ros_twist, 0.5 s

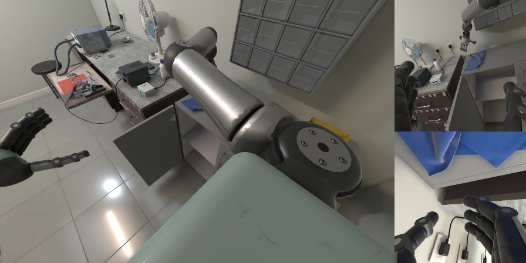R 676 -673 932, 43 -41 -80, 39 89 -25, 38, tips 0 -42 145, 23 13 146, 0 13 146, -23 13 147. L 528 50 1087, 22 -97 -8, -89 -16 -43, 126, tips 0 76 145, 23 -74 147, 0 -74 147, -23 -74 147. Camera 110 -53 1391, 45 -44 -78, -69 -72 0

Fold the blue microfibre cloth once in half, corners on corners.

right_twist: {linear: {x: -0.032, y: 0.109, z: -0.065}, angular: {x: 0.43, y: -0.02, z: -0.72}}
right_gripper: {position: 0.038}
right_thumb: {thumb_x: 0.000, thumb_y: 0.000, thumb_z: 0.000}
right_index: {index_x: 0.000, index_y: 0.000, index_z: 0.000}
right_middle: {middle_x: 0.000, middle_y: 0.000, middle_z: 0.000}
right_ring: {ring_x: 0.000, ring_y: 0.000, ring_z: 0.000}
left_twist: {linear: {x: 0.000, y: 0.000, z: 0.000}, angular: {x: 0.00, y: 0.00, z: 0.00}}
left_gripper: {position: 0.126}
left_thumb: {thumb_x: 0.000, thumb_y: 0.000, thumb_z: 0.000}
left_index: {index_x: 0.000, index_y: 0.000, index_z: 0.000}
left_middle: {middle_x: 0.000, middle_y: 0.000, middle_z: 0.000}
left_ring: {ring_x: 0.000, ring_y: 0.000, ring_z: 0.000}
